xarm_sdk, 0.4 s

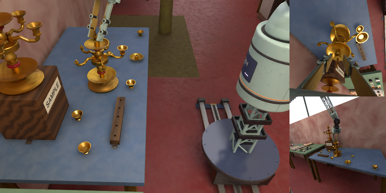R 866 -59 297, 29 40 -87, -81 58 0, 48. Base. Camera 595 912 784, 3 -74 -67, -100 -4 0
arm.set_servo_cartesian([865.5, -59.5, 297.1, -179.7, 29.8, -125.7])
arm.set_gripper_position(230)
base.move(0.0, 0.0, 0.0)

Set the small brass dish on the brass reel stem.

arm.set_servo_cartesian([853.8, -76.0, 325.0, -179.7, 29.9, -125.6])
